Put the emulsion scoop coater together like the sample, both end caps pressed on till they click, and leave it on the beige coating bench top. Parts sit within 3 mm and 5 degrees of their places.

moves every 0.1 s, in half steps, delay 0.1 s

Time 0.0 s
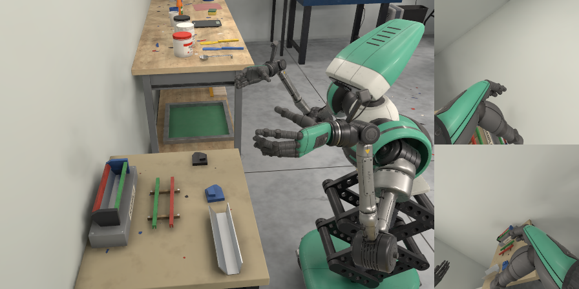C532 R536637586493499400400499507096t515488623i521606624m504606625r487607622l472604602e614708630 L532600437412488546547494588096t515512623i521394624m504394625r487393622l472396602e603685416

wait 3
R500502500e508496494 L500502500e505502506
Re513492491 Le510502510
Re515488487 Le512502513
Re517488486 L500502500e514502517
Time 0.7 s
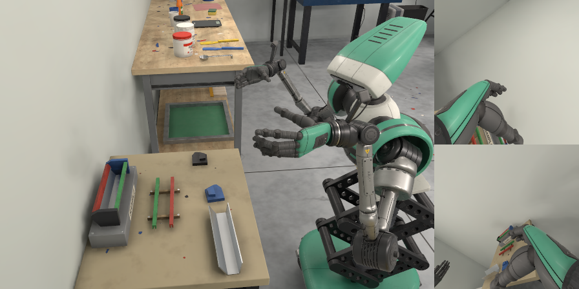C532 R536637586493499400400499507096t515488623i521606624m504606625r487607622l472604602e615707629 L532600437412488546547495588096t515512623i521394624m504394625r487393622l472396602e604685417

R500502500e519484486 Le516502518
Re523480484 Le520500520
Re524478482 Le524498522
R500502500e526474481 L500502500e528498525
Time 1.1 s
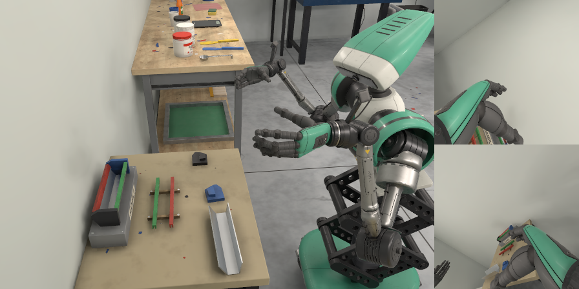C532 R536637586493499400400499507096t515488623i521606624m504606625r487607622l472604602e619704626 L531600437412488546547495588096t515512623i521394624m504394625r487393622l472396602e607685420

Re526472479 Le531496527
Re526470479 Le534494527
Re528468480 Le535492529
Re526466481 Le535490529
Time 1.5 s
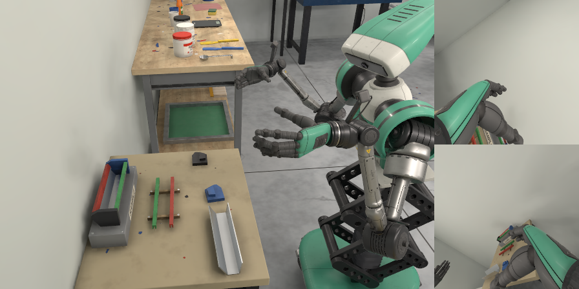C532 R536637586493499400400499507096t515488623i521606624m504606625r487607622l472604602e625698621 L532600437412488546547495588096t515512623i521394624m504394625r487393622l472396602e614684426

Re526466481 Le537488530
Re523464481 Le538486529
R502502499e523464481 Le538484529
Re523464484 Le537482528
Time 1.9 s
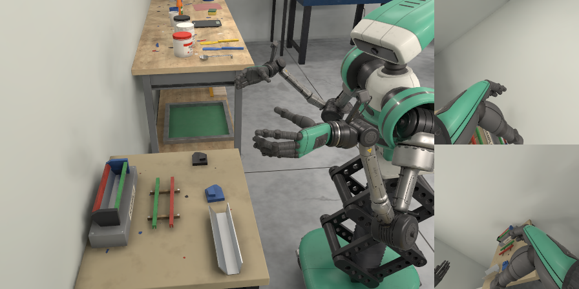C532 R536637586493499400400499507096t515488623i521606624m504606625r487607622l472604602e630690617 L532600437412488546547495588096t515512623i521394624m504394625r487393622l472396602e621682432

Re519464486 Le536480526
Re517464486 Le536478523
Re517464486 Le535476524
Re515462487 Le535476524
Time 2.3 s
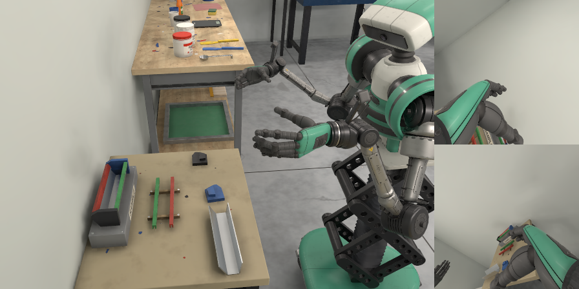C532 R536637586493499400400499507096t515488623i521606624m504606625r487607622l472604602e634683614 L532600437412488546547494588096t515512623i521394624m504394625r487393622l472396602e629678437

Re515462487 Le535474524
Re514462485 L500500500e535472521
Re512462486 Le534470520
R499498498e511462487 Le534470520
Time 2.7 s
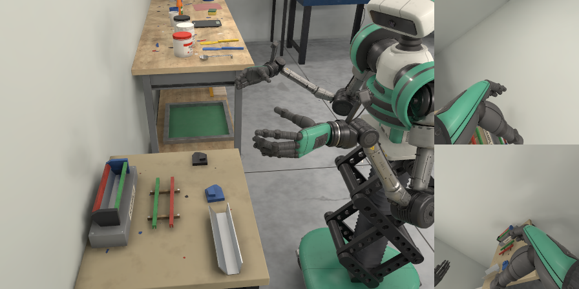C532 R536638586493499400400499507096t515488623i521606624m504606625r487607622l472604602e638675611 L532600437412488546547495588096t515512623i521394624m504394625r487393622l472396602e637672442

Re511462487 L500500500e531468519
Re510464490 Le529470516
R502500499502500499500e507472493 Le521476512
Re505480494 L500500500e516482508
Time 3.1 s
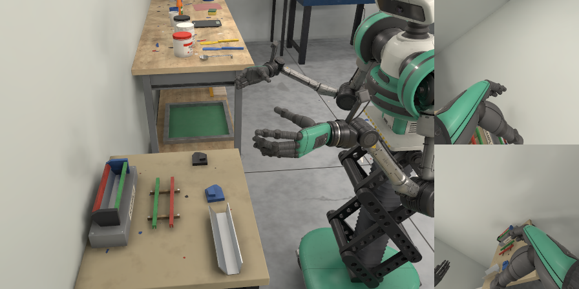C532 R536637586493499400400499507096t515488623i521606624m504606625r487607622l472604602e640667608 L532600437412488546547495588096t515512623i521394624m504394625r487393622l472396602e644666446

Re502484496 Le511486505
hold
Re502490499 Le505492504
R501498502
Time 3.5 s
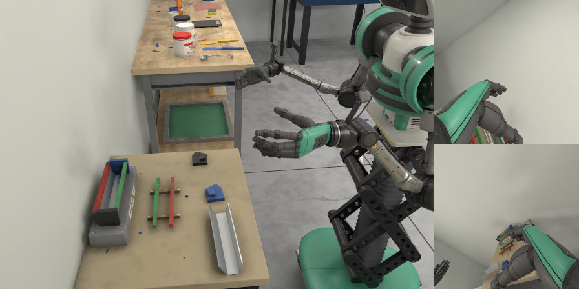C532 R536638586493499400400499507096t515488623i521606624m504606625r487607622l472604602e641664607 L532600437412488546547494588096t515512623i521394624m504394625r487393622l472396602e647663448

hold
hold
hold
hold
B502501500
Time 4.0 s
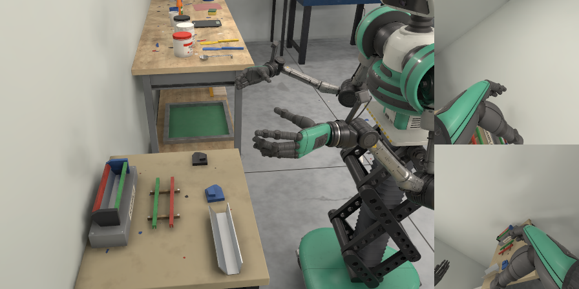C532 R537637586493499400400500507096t515488623i521606624m504606625r487607622l472604602e641663607 L532600437412488546547494588096t515512623i521394624m504394625r487393622l472396602e647662448

B507502502
B514504504
B522507506
B529510507
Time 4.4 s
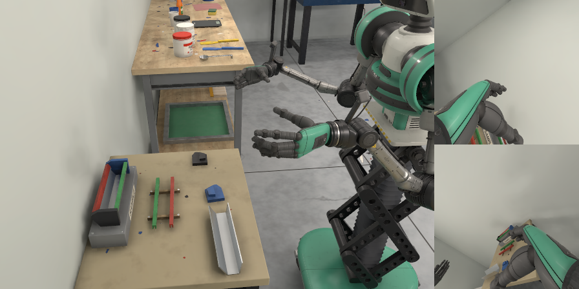C532 R534637585493499400400499507096t515488623i521606624m504606625r487607622l472604602e638663606 L530599435412488546547495588096t515512623i521394624m504394625r487393622l472396602e645662447

B534511509
R495500496 B538512510
B541513510
B543514511
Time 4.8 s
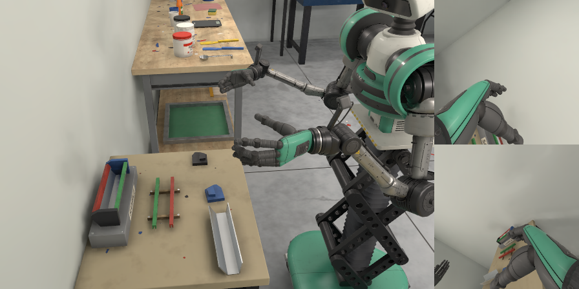C532 R518637577496499400400499504096t515488623i521606624m504606625r487607622l472604602e622663601 L518600427411488544544494589096t515512623i521394624m504394625r487393622l472396602e633662443

B543514511
B542514511
B539513510
B535511509
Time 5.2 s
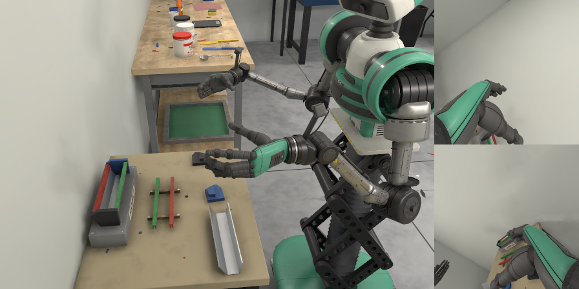C532 R498637566499499400400500501096t515488623i521606624m504606625r487607622l472604602e601663594 L503600417409488541542494591096t515512623i521394624m504394625r487393622l472396602e617662436

B530509508
B524508506
B516506504
B509503502
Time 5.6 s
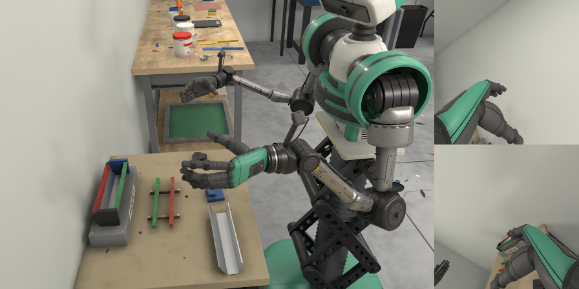C532 R484637558502499400400500498096t515488623i521606624m504606625r487607622l472604602e587663588 L492600409409488539539494592096t515512623i521394624m504394625r487393622l472396602e607662431

hold
hold
hold
hold
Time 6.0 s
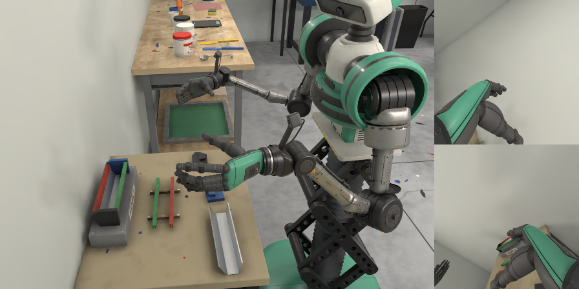C532 R482637557502499400400499498096t515488623i521606624m504606625r487607622l472604602e584663587 L491600408408488538539494592096t515512623i521394624m504394625r487393622l472396602e605662430

hold
hold
hold
hold
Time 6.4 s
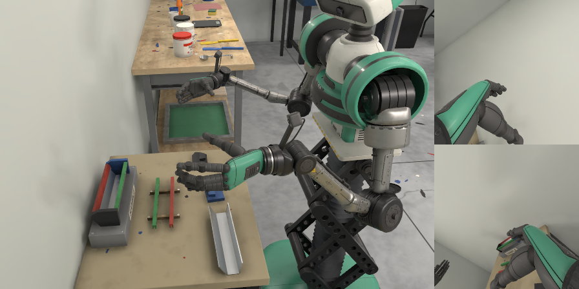C532 R482637557502499400400500498096t515488623i521606624m504606625r487607622l472604602e584663587 L491600408408488538539494592096t515512623i521394624m504394625r487393622l472396602e605662430

hold
R500498500499500498500
R499492498495500496500
R499486498490500493500e504498505
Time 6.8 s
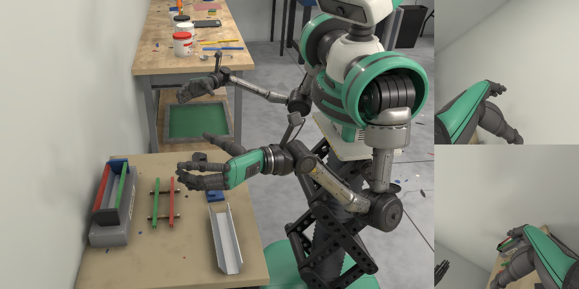C532 R482637557502499400400500498096t515488623i521606624m504606625r487607622l472604602e584663587 L491600408408488538539494592096t515512623i521394624m504394625r487393622l472396602e605662430

R500478500485502489500e504498509
R500472500479502485500e505498511
R498464501473500483500e505498511
R498456501466500477500e505496514
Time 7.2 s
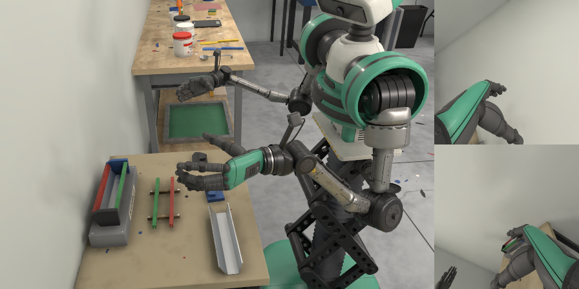C532 R482633557500488401400507499096t515488623i521606624m504606625r487607622l472604602e585663589 L491600408408488538539494592096t515512623i521394624m504394625r487393622l472396602e605662430

R498452501461498474500e508496514
R500446500455496468500e509496516
R498440501448494466500e508494519
R498436501440490462500e508494519
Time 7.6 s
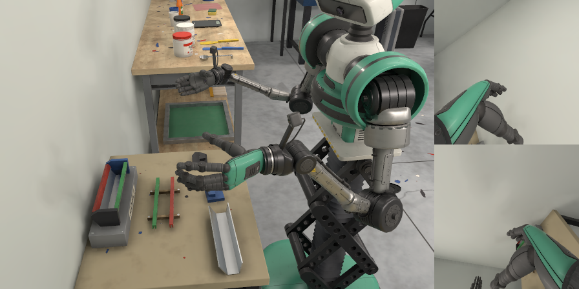C532 R481621557497461408403525492096t515488623i521606624m504606625r487607622l472604602e586662592 L491600408408488538539494592096t515512623i521394624m504394625r487393622l472396602e605662430

R497432502432486457500e506492518
R495430504425482453500e503492518
R490428507417476449500e499492516
R485430511406468445500e493494515
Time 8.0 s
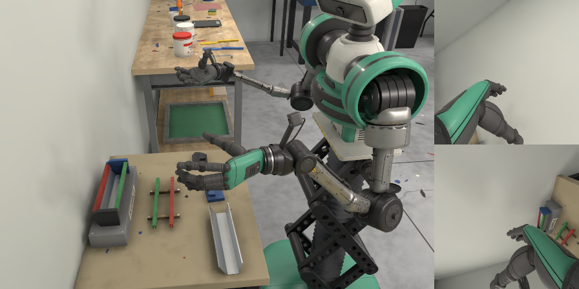C532 R480605559487425435417543466096t515488623i521606624m504606625r487607622l472604602e587660596 L491600408408488538539494592096t515512623i521394624m504394625r487393622l472396602e605662430

R478438511394460438500e488494511
R469454508384454431500e483494507
R459472498381448428500e478494504
R454498484385444425500e474494501
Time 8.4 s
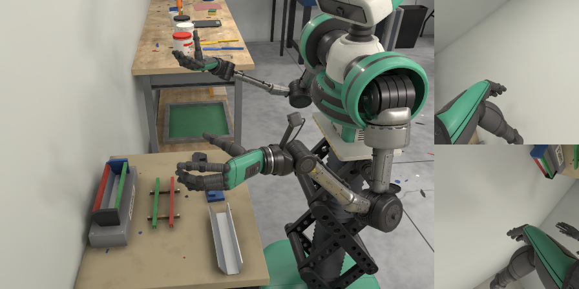C532 R474592563458410495452527417096t515488623i521606624m504606625r487607622l472604602e585659599 L491600408408488538539494592096t515512623i521394624m504394625r487393622l472396602e605662430

R455522466391442421500
R462542444396442417500
R471558425403442412500
R485576410408442406500
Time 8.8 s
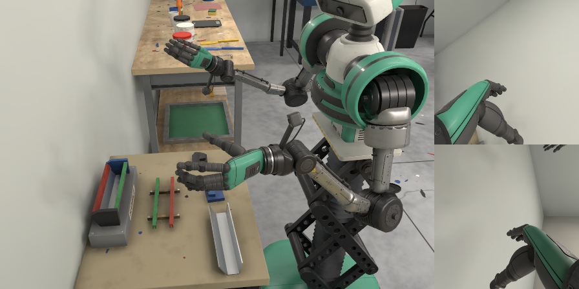C532 R463597557411460524490466407096t515488623i521606624m504606625r487607622l472604602e579658598 L491600408408488538539494592096t515512623i521394624m504394625r487393622l472396602e605662430

R503592404412446398500
R517604411417454392500e484490509
R530608429429464391500e486488515
R538606453440478396500e492488520
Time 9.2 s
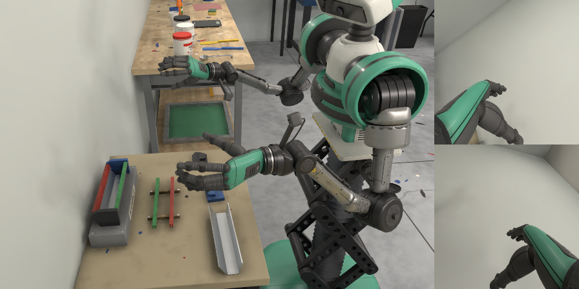C532 R462619536408537487478422441096t515488623i521606624m504606625r487607622l472604602e575656599 L491600408408488538539494592096t515512623i521394624m504394625r487393622l472396602e605662430

R540600476450490400500e497488520
R538592498458500407500e501488519
R535582511466508416500e504488519
R532572521473512425500e503490518
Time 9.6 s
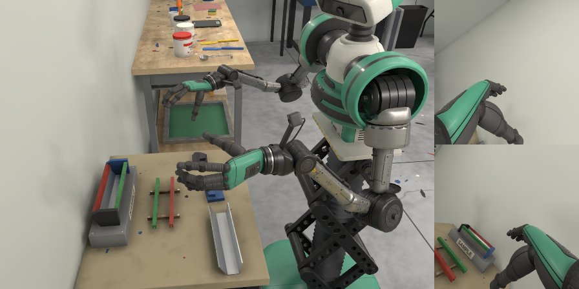C532 R472642529455577455429438466096t515488623i521606624m504606625r487607622l472604602e574654602 L491600408408488538539494592096t515512623i521394624m504394625r487393622l472396602e605662430

R529560523479516434500e504492516
R528550525484516443500e503492515
R522540524488516452500e504492512
R518532522489514461500e503494510
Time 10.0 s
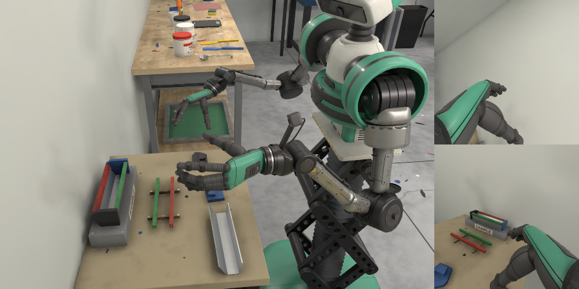C532 R480656532490582444405476482096t515488623i521606624m504606625r487607622l472604602e575652606 L491600408408488538539494592096t515512623i521394624m504394625r487393622l472396602e605662430

R514522517493512470500
R511516512496508481500
R505506506497504490500
R501502502
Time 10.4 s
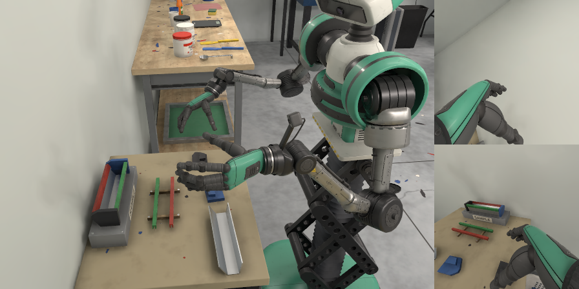C532 R483661536504579439400498491096t515488623i521606624m504606625r487607622l472604602e576651607 L491600408408488538539494592096t515512623i521394624m504394625r487393622l472396602e605662430

hold
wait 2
Rm500498500
Ri498500500m500481499r500489501l500498501
Ri496500500m500456485r500458494l502476507
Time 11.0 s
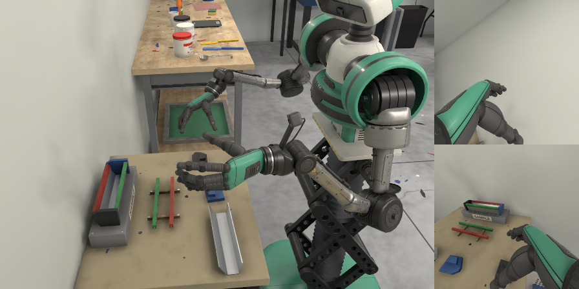C532 R484661536505579438400500492096t515488623i521606624m504606625r487607622l472604602e576651607 L491600408408488538539494592096t515512623i521394624m504394625r487393622l472396602e605662430

Ri495500500m502445462r502437467l506446496
Rm502459456r503449448l507439468
Ri498500500m502482469l504463454
Rl502489463
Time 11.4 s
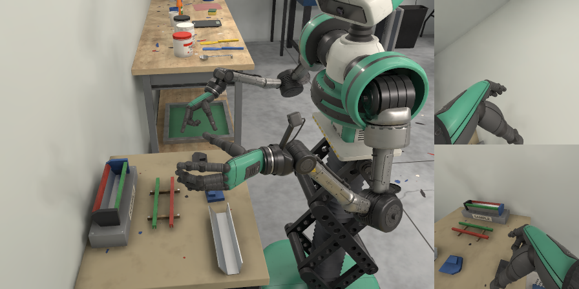C532 R484661536505579438400500492072t515488623i516604624m506545585r490540581l478541587e576651607 L491600408408488538539494592096t515512623i521394624m504394625r487393622l472396602e605662430

Rm500499494l500500484
Ri500499500m500500495r500501495l501500495 Lr500501500
R502518499t500506501i500494501l500500498 L501506502495504496500t500496501i500505501m500505500r500505500l500503502
R503546500502500499500t500511501i500491501 L502518506489508491500r500505500
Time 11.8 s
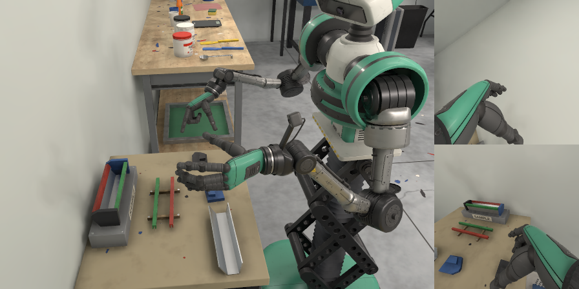C532 R484662536505579438400500492071t515488623i516604624m506544575r490540568l479539560e576651607 L491600408408488539539495592096t515512623i521395624m504394625r487394622l472396602e605662430

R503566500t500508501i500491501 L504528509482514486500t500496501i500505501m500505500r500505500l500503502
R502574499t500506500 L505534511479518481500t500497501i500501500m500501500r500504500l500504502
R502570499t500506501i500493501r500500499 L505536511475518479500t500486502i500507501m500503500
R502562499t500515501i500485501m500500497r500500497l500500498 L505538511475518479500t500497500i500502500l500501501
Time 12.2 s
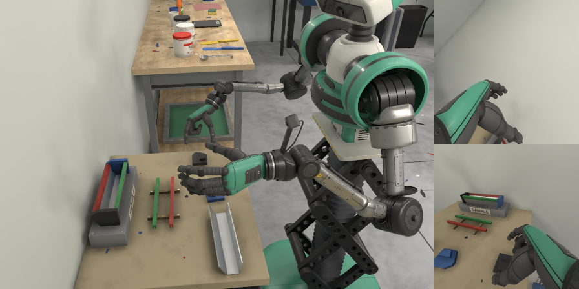C532 R484676536506579439400501492055t515498624i516594625m506544574r490540566l479539560e580653606 L492607410413505549549502587092t515507625i521400625m504399625r488400622l472401605e612658421

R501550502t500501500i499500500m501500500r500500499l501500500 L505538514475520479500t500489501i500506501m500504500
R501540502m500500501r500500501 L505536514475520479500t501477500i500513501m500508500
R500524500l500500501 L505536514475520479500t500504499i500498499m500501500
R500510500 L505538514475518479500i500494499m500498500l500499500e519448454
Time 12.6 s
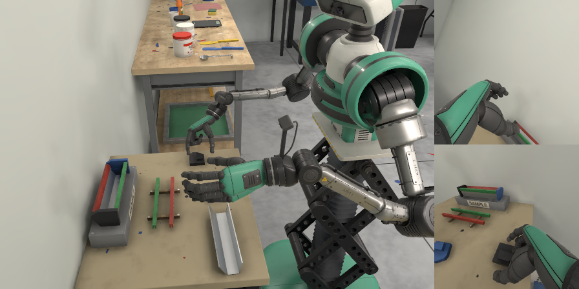C532 R484686536505579439400501492050t515502625i515592626m506544574r490540566l479539559e582655604 L493616413423527557561509579064t516487626i521412627m504406625r488401622l472402606e619648409

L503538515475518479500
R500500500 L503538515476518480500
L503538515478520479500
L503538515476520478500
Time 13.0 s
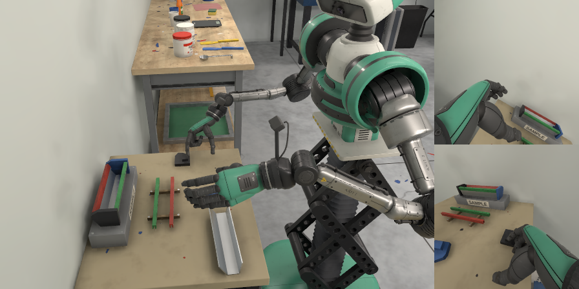C532 R484687536505579439400500492053t515501624i515593626m506544574r490540566l478539560e582655604 L495625417436549560573512568086t515503624i521402626m504402625r488401622l472401605e622638400

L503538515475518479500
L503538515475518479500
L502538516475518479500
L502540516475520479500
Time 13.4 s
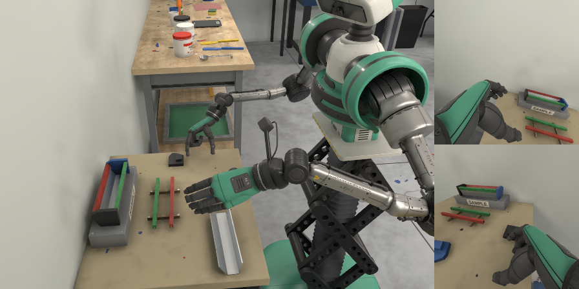C532 R484687536505579439400500492053t515501624i515593626m506544574r490540566l478539560e582655604 L496634420454568557583511554086t515504624i521402626m504402625r488401622l472401605e620630394

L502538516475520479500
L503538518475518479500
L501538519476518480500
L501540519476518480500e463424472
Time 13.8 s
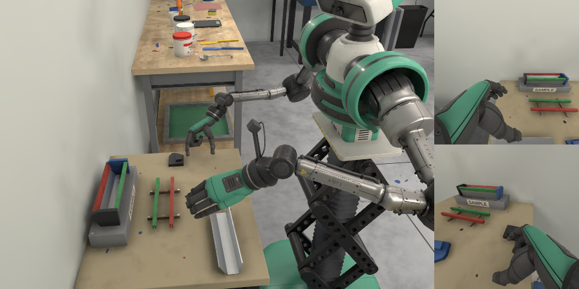C532 R484686536505579439400500492053t515501624i515593626m506544574r490540566l478539560e582655604 L497644423474584548591506540086t515504624i521402626m504402625r488401622l472401605e615619388

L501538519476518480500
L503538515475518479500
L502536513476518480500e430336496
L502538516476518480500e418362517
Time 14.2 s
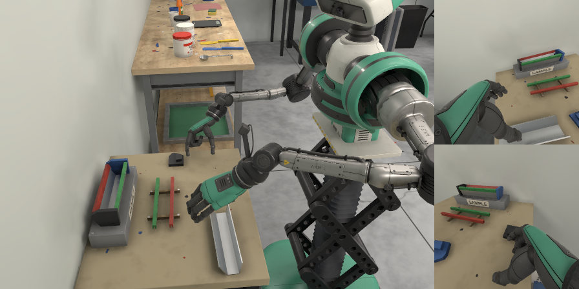C532 R484686536505579439400500492053t515501624i515593626m506544574r490540566l478539560e582655604 L499652426493594534596498527086t515504624i521402626m504402625r488401622l472401605e605597383

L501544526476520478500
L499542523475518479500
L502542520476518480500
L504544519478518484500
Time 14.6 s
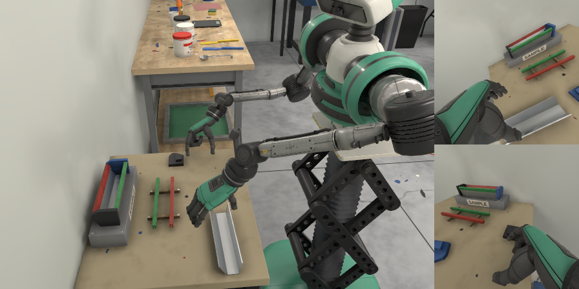C532 R484687536505579439400500492053t515501624i515593626m506544574r490540566l478539560e582655604 L500662429511598517598486515086t515504624i521402626m504402625r488401622l472401605e587573388

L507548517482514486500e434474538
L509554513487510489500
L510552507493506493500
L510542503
